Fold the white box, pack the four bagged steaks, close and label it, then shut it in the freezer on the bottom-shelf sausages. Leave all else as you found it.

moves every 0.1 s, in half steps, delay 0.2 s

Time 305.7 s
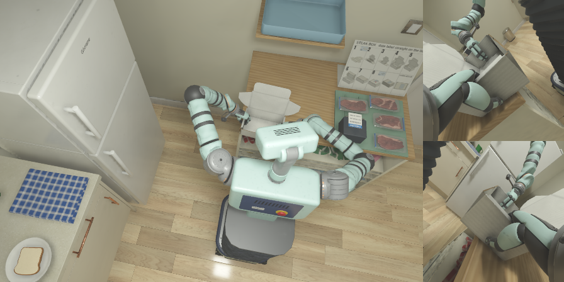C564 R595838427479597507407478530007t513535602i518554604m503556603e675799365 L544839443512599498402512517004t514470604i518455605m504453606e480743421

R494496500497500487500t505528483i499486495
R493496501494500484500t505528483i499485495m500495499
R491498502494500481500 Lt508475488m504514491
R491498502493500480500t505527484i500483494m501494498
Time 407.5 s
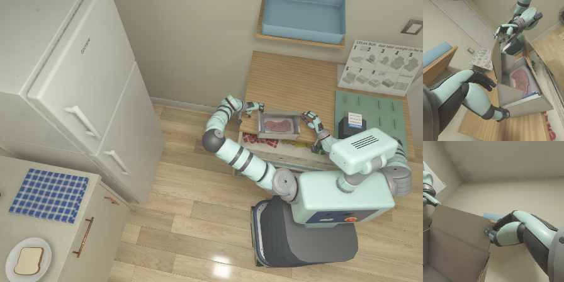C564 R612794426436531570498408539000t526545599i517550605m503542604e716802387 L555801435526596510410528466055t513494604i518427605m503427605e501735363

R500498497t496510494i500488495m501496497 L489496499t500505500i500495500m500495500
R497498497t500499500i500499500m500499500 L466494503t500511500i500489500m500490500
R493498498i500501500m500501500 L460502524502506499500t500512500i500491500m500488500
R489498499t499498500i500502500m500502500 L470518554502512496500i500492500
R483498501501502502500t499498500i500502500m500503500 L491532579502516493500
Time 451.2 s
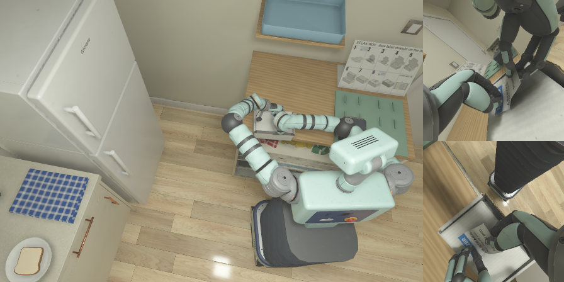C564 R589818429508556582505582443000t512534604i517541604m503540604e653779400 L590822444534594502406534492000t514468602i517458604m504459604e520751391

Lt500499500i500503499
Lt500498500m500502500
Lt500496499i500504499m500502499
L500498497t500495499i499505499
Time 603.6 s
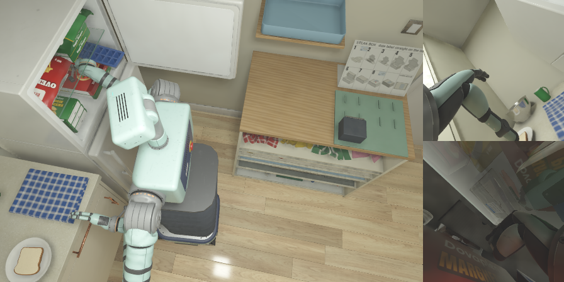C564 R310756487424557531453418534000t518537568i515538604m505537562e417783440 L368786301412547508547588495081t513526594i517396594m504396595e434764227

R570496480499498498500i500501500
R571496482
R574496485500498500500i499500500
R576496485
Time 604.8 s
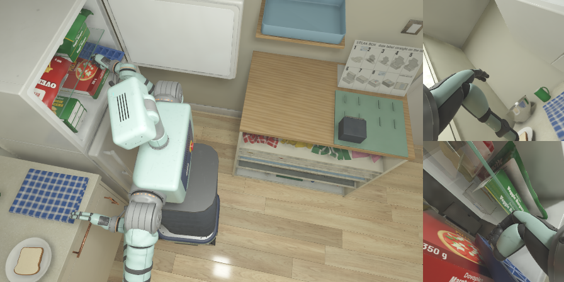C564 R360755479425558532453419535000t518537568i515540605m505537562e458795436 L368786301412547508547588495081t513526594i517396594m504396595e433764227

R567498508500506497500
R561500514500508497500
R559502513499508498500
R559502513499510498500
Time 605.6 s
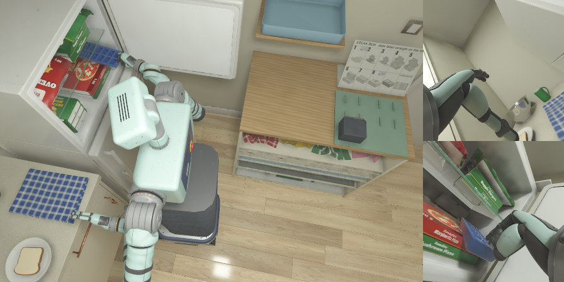C564 R389755483431560539455421542000t518537568i515540605m505537562e487789434 L368786301412547508547588495081t513526594i517396594m504396595e433764227

R516520515499506498500
R502522514
R496522511499504498500
R496516508
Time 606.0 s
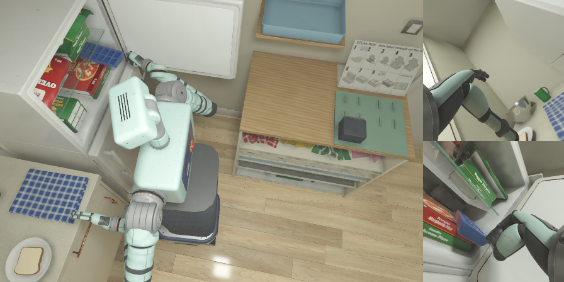C564 R396759487433562541455422545000t518537568i515540605m505537562e494786433 L369785301412547508547588495081t513526594i517396594m504396595e434764227

R498508504
hold
hold
hold
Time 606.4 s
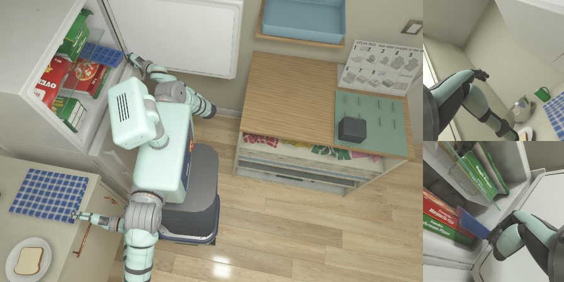C564 R395762488434563542456423545000t518537568i515540605m505537562e493787431 L368786301412547508547588495081t513526594i517396594m504396595e433764227

hold
hold
R496498501
R494498500
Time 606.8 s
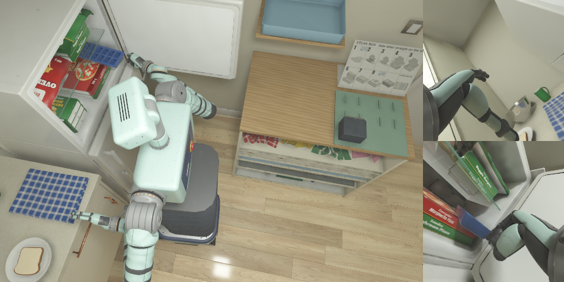C564 R395762488434563542456423545000t518537568i515540605m505537562e493787431 L368786301412547508547588495081t513526594i517396594m504396595e433764227

hold
R498498501
hold
hold
R491498502
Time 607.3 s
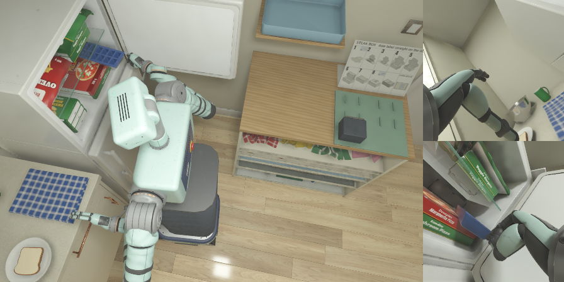C564 R395762488434563542456423545000t518537568i515540605m505537562e493787432 L368786301412547508547588495081t513526594i517396594m504396595e433764227

R481498506
R474498506502498499500
R468498509
R467498510500498500500
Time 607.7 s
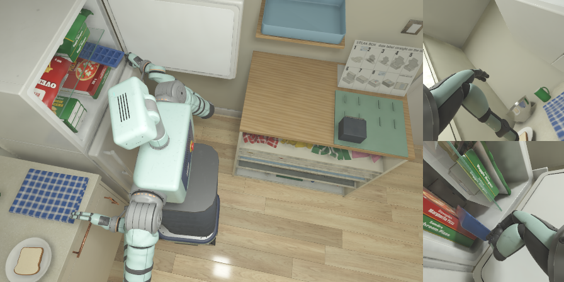C564 R391762489434562542455423545000t518537568i515540605m505537562e489788434 L368786301412547508547588495081t513526594i517396594m504396595e434764227

R468498512
R468498512500496500500
R468498512
R469498510500496500500
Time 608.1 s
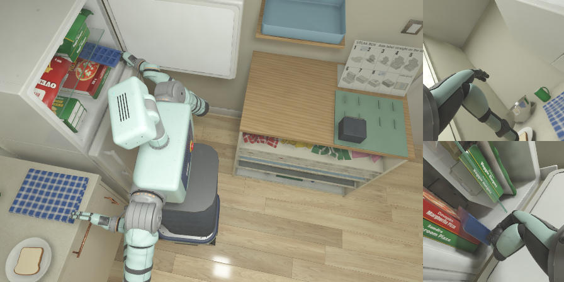C564 R384763491433562541454423544000t518537568i515540604m505537562e483789438 L368786301412547508547588495081t513526594i517396594m504396595e433764227

R468496512
R468496512500498500500
R469498510499496498500
R469498510
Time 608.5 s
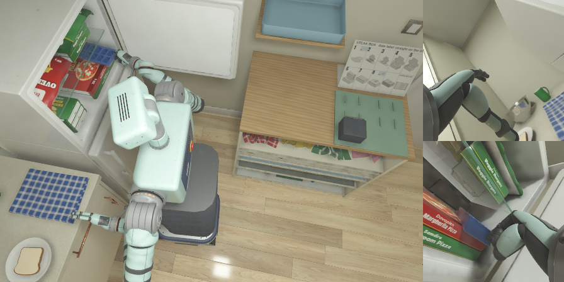C564 R377762494433563539453423543000t518537568i515540604m505537562e477789443 L368786301412547508547588495081t513526594i517396594m504396595e434764227

R469498510500498500500
R468496512501496502500
R468496512
R471498512500498500500
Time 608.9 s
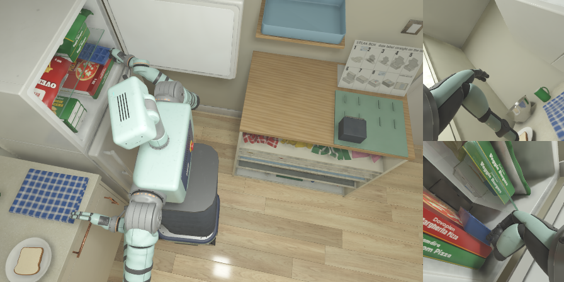C564 R370762496431563537452423542000t518537568i515540604m505537562e471788447 L368786301412547508547588495081t513526594i517396594m504396595e433764227

R472498510500496500500
R475498508
R481496506500498500500
R490496503
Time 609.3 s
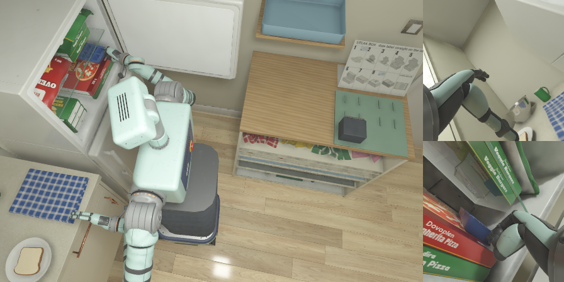C564 R363763498431563536451423541000t518537568i515540604m505537562e466787450 L368786301412547508547588495081t513526594i517396594m504396595e433764227

hold
hold
hold
hold
hold
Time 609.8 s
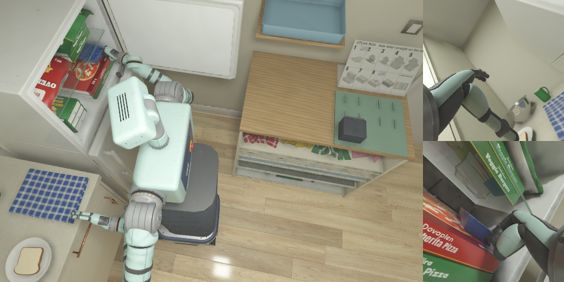C564 R362763499430563535451423540000t518537568i515540604m505537562e465787451 L368786301412547508547588495081t513526594i517396594m504396595e433764227

R502498499
hold
R502498499
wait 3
B495501500
B487504499
B478507498
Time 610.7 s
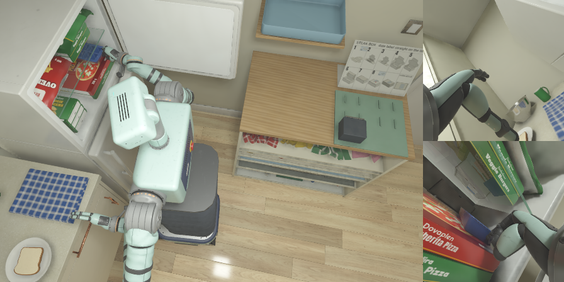C564 R362763499431563535451423540000t518537568i515540604m505537562e466787451 L368786301412547508547588495081t513526594i517396594m504396595e434764226

B470509498
B462511498
B454513497
B448515497
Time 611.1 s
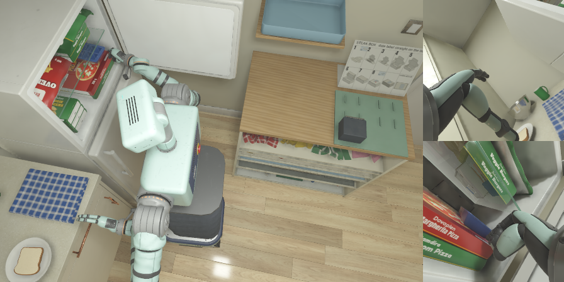C564 R373763495431563536451423541000t518537568i515540604m505537562e475787447 L378786298412547509547588495081t513526594i517396594m504396595e442763223

B444516497
B440517496
B437518496
B435519496
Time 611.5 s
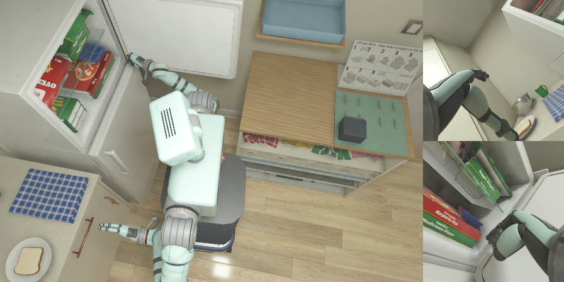C564 R402763485431563536451423541000t518537568i515540604m505537562e504787436 L404786288412547510547588494081t513526594i517396594m504396595e468764212

B435519496
B437519496
B439518496
B443517496
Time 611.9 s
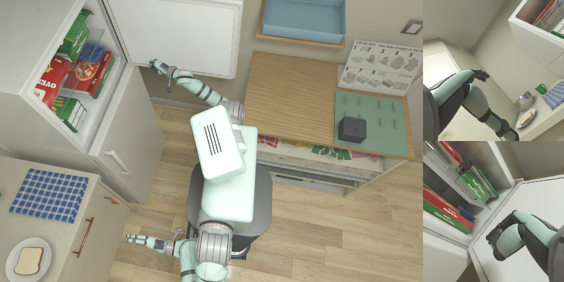C564 R432762474431562537452423542000t518537568i515540604m505537562e532787424 L432785277412547511546588494081t513526594i517396594m504396595e494764200

B448515496
B454513497
B461511498
B469509498
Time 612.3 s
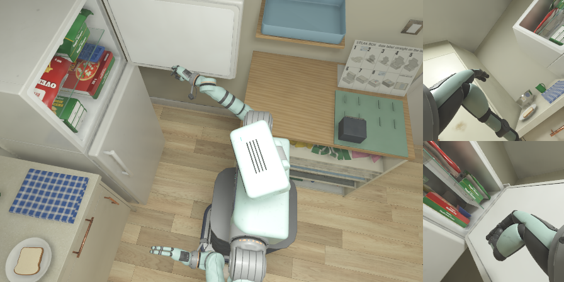C564 R456762465432562538453423542000t518537568i515540604m505537562e556787414 L454785267412547512546588494081t513526594i517396594m504396595e515764191

B477507498
B487504499
B495501500
hold
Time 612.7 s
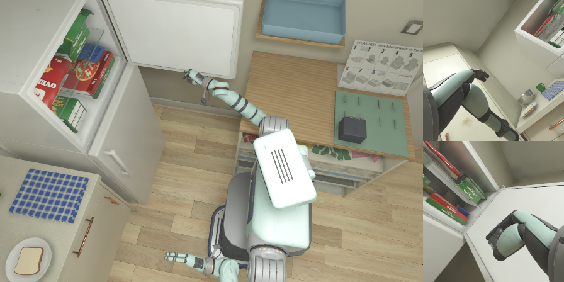C564 R467762461432562538453422542000t518537568i515540604m505537562e566787409 L464785263412547513546589493081t513526594i517396594m504396595e524764186

hold
hold
hold
hold
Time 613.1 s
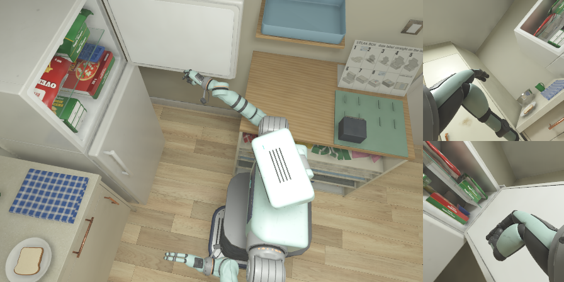C564 R466763462432563538453423543000t518537568i515540604m505537562e567787409 L462786264413547512547588493081t513526594i517396594m504396595e525764186

hold
hold
hold
hold
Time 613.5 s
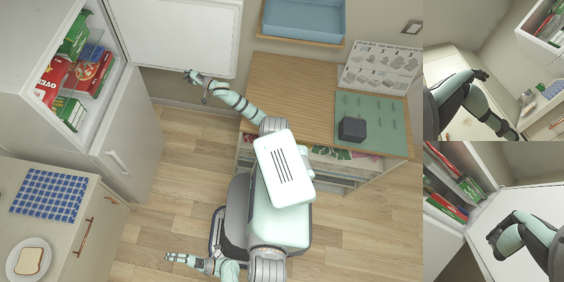C564 R467762461432563538453423542000t518537568i515540604m505537562e567787409 L463786263413547512546588493081t513526594i517396594m504396595e525764186

Rt500500502i499504501m500500501
Rt499498517i499517504m500500511
Rt497482533i500534503m499511529
Rt496462534i502542500m498537540
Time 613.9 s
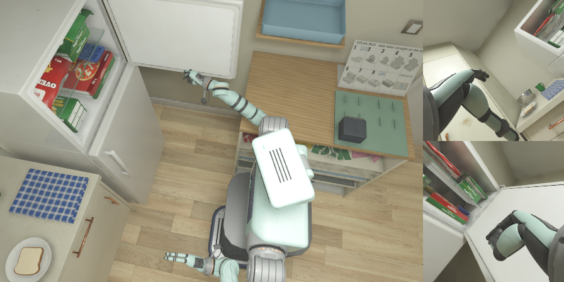C564 R466763461432563538453423542000t517537571i514543605m505537564e567787409 L463786264413547512546588493081t513526594i517396594m504396595e525764186

Rt496458522i503537497m499546532
Rt498468507i503523496m500539516
Rt499482499i502512497
Rt500492498m500512500
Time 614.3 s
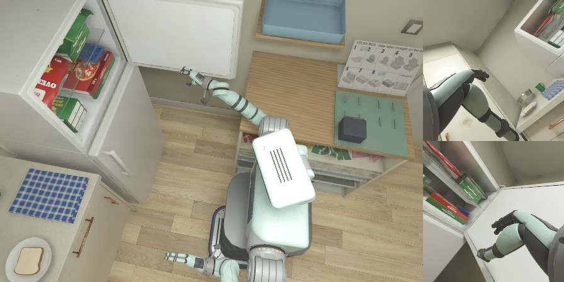C564 R466763461432563538453423542071t513498605i516584606m504577606e567787409 L463786264413547512546588493081t513526594i517396594m504396595e525764186

hold
hold
R510500497496502501500
R525504492488508502500
